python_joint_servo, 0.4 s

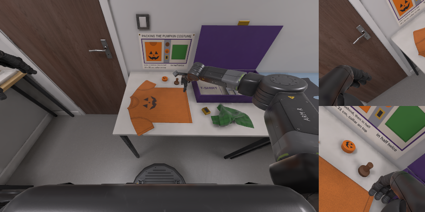R joints 84 29 -101 70 -122 49 -123, 643 -173 901, 0 0 -100, 100 0 0, 59, tips 15 8 125, 21 82 125, 4 82 125, -12 82 122, -27 83 111. L joints -1 83 46 116 88 -98 21, 336 448 1200, 0 0 -100, -100 0 0, 96, tips 15 12 123, 21 -106 124, 4 -106 125, -13 -107 122, -28 -104 102. Torso joints 337. Base. Head 0 52. Camera 73 2 1421, 61 0 -80, 0 -100 0
right.servo_j([1.469, 0.512, -1.770, 1.222, -2.128, 0.861, -2.151])
right.gripper.move(0.059)
right.move_thumb(0.015, 0.008, 0.125)
right.move_index(0.021, 0.082, 0.125)
right.move_middle(0.004, 0.082, 0.125)
right.move_ring(-0.012, 0.082, 0.122)
right.move_little(-0.027, 0.083, 0.111)
left.servo_j([-0.025, 1.440, 0.802, 2.029, 1.528, -1.712, 0.366])
left.gripper.move(0.096)
left.move_thumb(0.015, 0.012, 0.123)
left.move_index(0.021, -0.106, 0.124)
left.move_middle(0.004, -0.106, 0.125)
left.move_ring(-0.013, -0.107, 0.122)
left.move_little(-0.028, -0.104, 0.102)
torso.move(0.337)
base.move(0.000, 0.000, 0.000)
head.move(-0.001, 0.906)

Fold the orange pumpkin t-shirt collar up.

right.servo_j([1.362, 0.457, -1.783, 1.036, -2.133, 0.722, -2.212])
right.gripper.move(0.051)
right.move_thumb(0.015, 0.012, 0.125)
right.move_index(0.021, 0.080, 0.125)
right.move_middle(0.004, 0.080, 0.125)
right.move_ring(-0.012, 0.081, 0.122)
right.move_little(-0.027, 0.090, 0.109)
head.move(0.001, 0.906)
